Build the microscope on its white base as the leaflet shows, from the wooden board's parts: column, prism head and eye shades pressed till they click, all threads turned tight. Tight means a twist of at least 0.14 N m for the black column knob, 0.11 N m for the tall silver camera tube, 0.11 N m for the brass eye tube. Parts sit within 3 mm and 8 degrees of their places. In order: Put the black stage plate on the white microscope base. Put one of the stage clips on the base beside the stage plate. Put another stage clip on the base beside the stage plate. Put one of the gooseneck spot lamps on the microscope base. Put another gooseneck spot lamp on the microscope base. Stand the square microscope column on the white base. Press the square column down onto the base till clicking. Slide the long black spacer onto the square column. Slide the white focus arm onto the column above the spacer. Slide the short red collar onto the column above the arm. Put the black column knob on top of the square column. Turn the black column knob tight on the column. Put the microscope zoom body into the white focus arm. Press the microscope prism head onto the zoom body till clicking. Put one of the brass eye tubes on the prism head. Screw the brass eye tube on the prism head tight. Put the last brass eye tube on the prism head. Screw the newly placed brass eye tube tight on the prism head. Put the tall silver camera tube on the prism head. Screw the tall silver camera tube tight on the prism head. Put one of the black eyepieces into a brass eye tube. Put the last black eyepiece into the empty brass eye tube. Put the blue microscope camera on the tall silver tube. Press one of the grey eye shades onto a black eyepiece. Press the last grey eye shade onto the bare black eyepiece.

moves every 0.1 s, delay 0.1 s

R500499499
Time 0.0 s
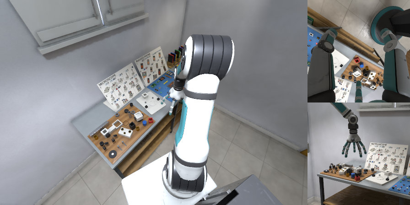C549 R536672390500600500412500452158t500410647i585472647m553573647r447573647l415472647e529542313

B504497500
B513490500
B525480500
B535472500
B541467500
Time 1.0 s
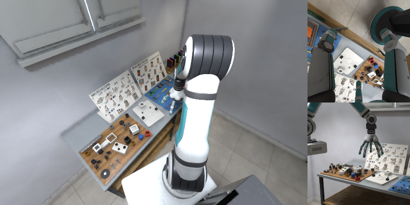C549 R536672389500600499412500452158t500410647i585472647m553573647r447573647l415472647e528542311

hold
hold
hold
hold
hold
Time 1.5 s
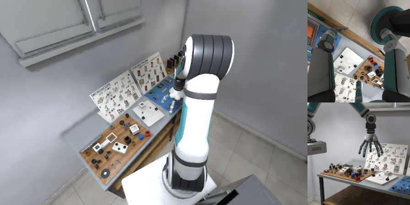C549 R536672390500600500412500452158t500410647i585472647m553573647r447573647l415472647e529542314

hold
hold
R500500499
R500505499e500506500
R501513499e500514500
R501520499e500520501
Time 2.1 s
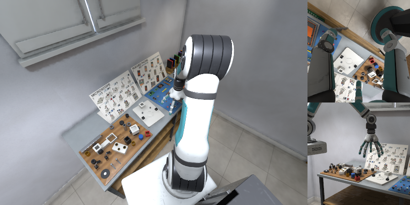C549 R536672390500600500412500452158t500410647i585472647m553573647r447573647l415472647e529542314

R500524499e500522502
R500525499e500522502
R500521499e500521500
R501516499e500520498
R501510499e500517495
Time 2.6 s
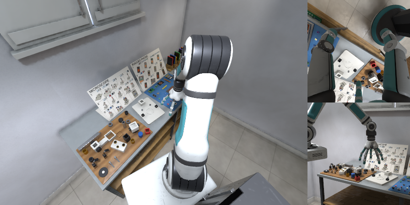C549 R536674390500600500412500452158t500410647i585472647m553573647r447573647l415472647e529542315

R501504499
hold
hold
hold
hold
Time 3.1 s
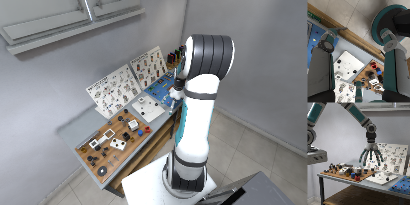C549 R536671390500600500412500452158t500410647i585472647m553573647r447573647l415472647e529542313

R496492497500498500500
R491484495500497500500
R481480490500495500500
R470479485500493500500
R460481481500491500500
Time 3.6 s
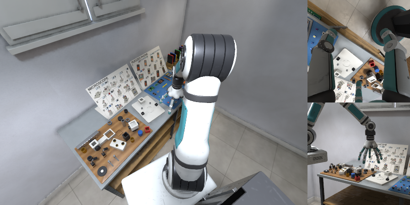C549 R531666388500600500414500449158t500410647i585472647m553573647r447573647l415472647e527539309

R455484479500491500500
R454487478500491501500
R453488478500490501500
R453490477500490501500
R453492477499491501500
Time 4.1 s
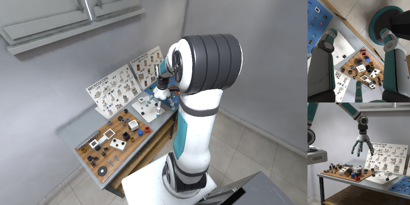C549 R508658377501600500424501435158t500410647i585472647m553573647r447573647l415472647e521535296

R453493478499491501500
R452494478500491500500
R452496477500490501500
R453497478500490501500
R457498480499491501500
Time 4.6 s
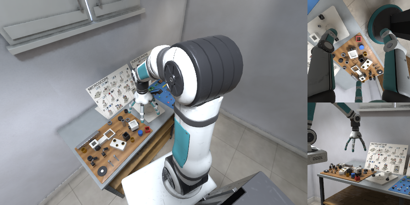C549 R482655365501600500437501422158t500410647i585472647m553573647r447573647l415472647e518534290

R462500482499493501500
R473503487500495501500
R483504492500496501500
R492502496
hold
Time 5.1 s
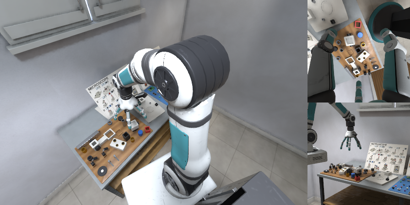C549 R464656357501600500447500415158t500410647i585472647m553573647r447573647l415472647e513534290

hold
hold
hold
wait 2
R503499500
hold
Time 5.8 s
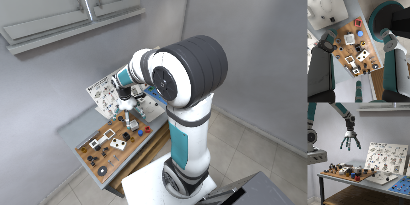C549 R463656357500600500448500415158t500410647i585472647m553573647r447573647l415472647e513534290

hold
hold
R499501495500501500500t500503500i497501500m498497500r502497500l503501500
R496503491500502500500t500507500i493502500m496494500r504494500l507502500
R492505487500503500500t500510500i491503500m494492500r506492500l509503500
R489508483500504500500t500510500i490503500m494492500r506492500l510503500
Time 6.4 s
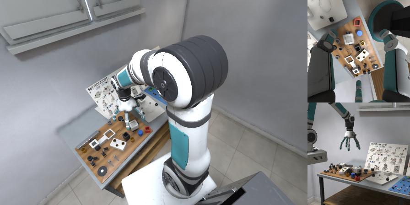C549 R462657355500600500446500416156t500414647i582473647m551569647r449569647l418473647e513534290

R486511478500505500500t500509500i490503500m494492500r506492500l510503500
R483512475500505500500t500506500i490503500m494492500r506492500l510503500
R482513473500506501500t500505500i490504500m494491500r506491500l510504500
R482515472500506501500t500505500i490504500m494491500r506491500l510504500
R482515472499506500500t500507500i490504500m494491500r506491500l510504500
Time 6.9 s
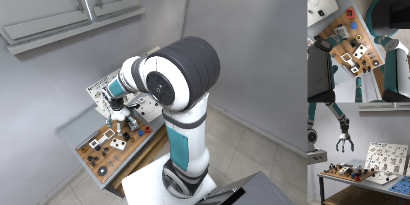C549 R454663344500600500439501421126t500427647i566478647m541557647r459557647l434478647e510535289

R482515472499507500500t500508500i489503500m493491500r507491500l511503500
R482515472500507501500t500508500i489503500m493491500r507491500l511503500
R481515472500506501500t500508500i489503500m493491500r507491500l511503500
R481514472500506501500t500509500i489504500m493491500r507491500l511504500
R482515472500507501500t500509500i489504500m493491500r507491500l511504500
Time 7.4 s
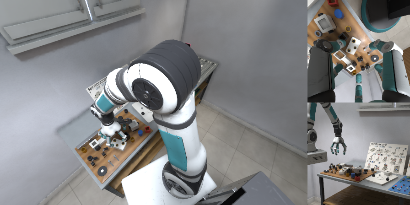C549 R443671329500600500430501429097t500438647i551483647m531543647r469543647l449483647e503536289

R482516473499507501500t500509500i495502500m497495500r503496500l505502500
R482516473499506500500t500509500i495501500m497496500r503496500l505501500
R481516473500506500500t500510500
R482517473500506501500t500506500
R482517473499506501500t500506500
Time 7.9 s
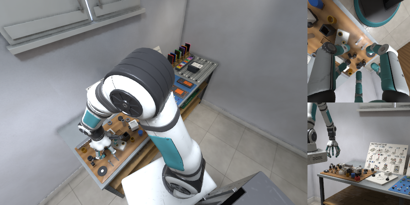C549 R432680314501600500421501438073t500453647i541487647m525535647r475535647l459487647e493540288

R483517474499507500500t500505499i493503498m495493498r505493498l507503498
R483518475500507500500t500502500i500500499m500499500r500499500l500500499
R485519477500506501500i501500500l499500500
R487518481500505501500
R491517485500504501500
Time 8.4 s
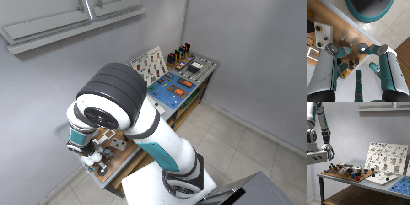C549 R423691300501600500414501448065t500459647i538488646m523532647r477532647l462488646e481545285

R495515491
R499514496499501500500
R501517499499501500500
R501521500
R501522500
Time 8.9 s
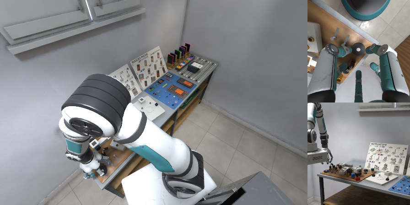C549 R420700296500600500412500452067t500458647i539487647m524533647r476533647l461487647e472551285

R501521500
R501516500
R502511500
R502505500
R501501500
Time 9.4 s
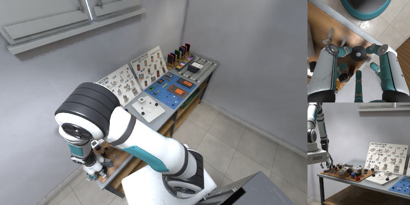C549 R420711296500600500412500452067t500458647i539487647m524533647r476533647l461487647e465557287

hold
hold
hold
R500506500
R500513501
R500517501
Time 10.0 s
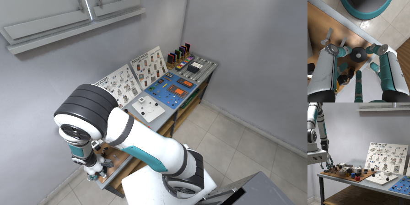C549 R419713296500600500412500452067t500458647i539487647m524533647r476533647l461487647e464558287

R500517500
R501515499
R501511500
R501505500501500501500
hold
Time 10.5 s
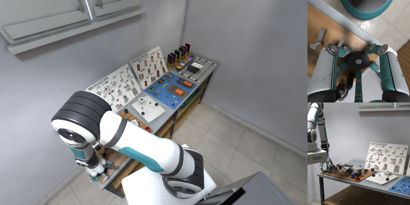C549 R419721296500600500412500452067t500458647i539487647m524533647r476533647l461487647e459564288

hold
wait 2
Rt500505500i497501500m497497500r503497500l503501500
R501500500t500506500i495502500m496496500r504496500l505502500
Rt500506500m496495500r504495500
Rt500506500i495502500m497495500r503495500l505502500
